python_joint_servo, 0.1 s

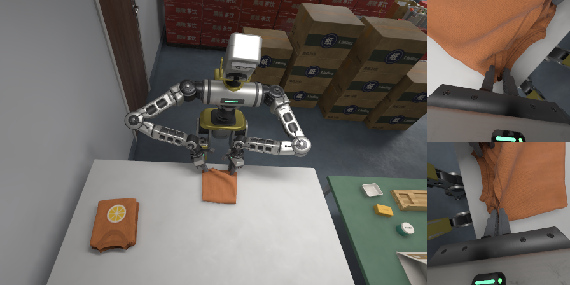R joints 63 59 -101 135 43 -52 -5, 300 -107 834, 22 41 -89, 97 0 24, 5. L joints 76 24 -112 126 47 -76 41, 301 36 825, 25 -9 -96, -92 -33 -21, 18. Torso joints 423. Base. Camera 938 -182 1892, -62 9 -78, 2 99 10
right.servo_j([1.094, 1.021, -1.767, 2.361, 0.745, -0.903, -0.092])
right.gripper.move(0.005)
left.servo_j([1.326, 0.416, -1.952, 2.207, 0.815, -1.334, 0.712])
left.gripper.move(0.018)
torso.move(0.423)
base.move(0.000, 0.000, 0.000)

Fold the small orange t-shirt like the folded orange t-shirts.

right.servo_j([1.093, 1.021, -1.767, 2.361, 0.744, -0.903, -0.091])
right.gripper.move(0.002)
left.servo_j([1.330, 0.422, -1.951, 2.200, 0.820, -1.326, 0.701])
left.gripper.move(0.015)
